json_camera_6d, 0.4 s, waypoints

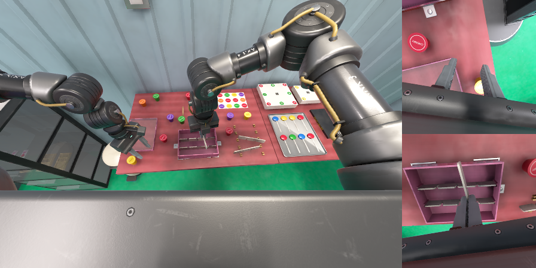R 9 3 597, 1 51 86, 97 -21 12, 2. L -241 69 565, 24 60 76, -39 78 -49, 45. Base. Head 0 60. Camera 597, 0 -50 -86
{"right": {"position": [0.009, 0.003, 0.597], "rotation": [-0.238, -0.835, 0.496, 0.971, -0.208, 0.116], "gripper": 0.002}, "left": {"position": [-0.241, 0.069, 0.565], "rotation": [0.890, 0.183, -0.418, -0.391, 0.778, -0.491], "gripper": 0.045}, "base": [0.000, 0.000, 0.000], "head": [-0.001, 1.041]}

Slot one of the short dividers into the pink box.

{"right": {"position": [-0.016, 0.017, 0.595], "rotation": [-0.075, -0.861, 0.503, 0.997, -0.064, 0.039], "gripper": 0.000}, "left": {"position": [-0.303, 0.094, 0.560], "rotation": [0.813, 0.238, -0.532, -0.503, 0.747, -0.435], "gripper": 0.045}, "base": [0.000, 0.000, 0.001], "head": [-0.001, 1.041]}
